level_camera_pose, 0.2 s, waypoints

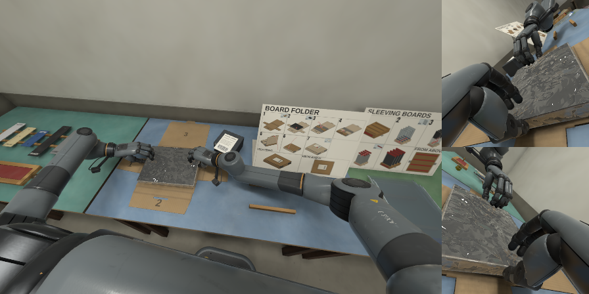R -119 581 389, -41 88 25, -76 -48 45, 27, tips 16 24 124, 25 67 125, 6 67 125, -14 67 121. L -349 581 409, 47 87 13, -84 49 -22, 28, tips 17 -23 124, 25 -67 125, 6 -67 124, -14 -67 121. Base. Head 12 50. Camera 1421, 0 77 64, 100 0 0
R470645347459588525424452545027t500500500i500500500m500500500r500500500 L413645352547587513416549478028t500500500i500500500m500500500r500500500 B500500500 E500500

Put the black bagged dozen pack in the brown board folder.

R468646345458587526426451546012t511531490 L416646352550586511416551481013t508469491m500499500 E499500
